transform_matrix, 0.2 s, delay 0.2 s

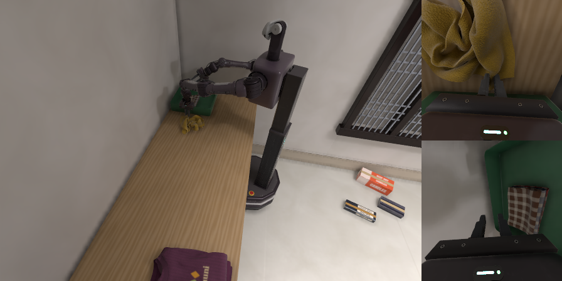R 709 -103 197, 70 36 -61, -60 -16 -78, 27. L 605 150 36, 0 0 -100, 96 29 0, 10. Base. Camera -276 1265 1145, 36 -61 -70, -85 -52 2
right matrix: 0.382 -0.600 0.703 0.709 -0.918 -0.159 0.364 -0.103 -0.106 -0.784 -0.611 0.197; gripper: 0.027
left matrix: -0.289 0.957 -0.001 0.605 0.957 0.289 -0.002 0.150 -0.002 -0.001 -1.000 0.036; gripper: 0.010
base: 0.000 0.000 0.000

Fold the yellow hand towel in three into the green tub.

right matrix: 0.382 -0.600 0.703 0.708 -0.918 -0.160 0.363 -0.103 -0.105 -0.784 -0.612 0.197
left matrix: -0.272 0.962 0.029 0.593 0.962 0.272 0.008 0.160 0.000 0.030 -1.000 0.088; gripper: 0.005
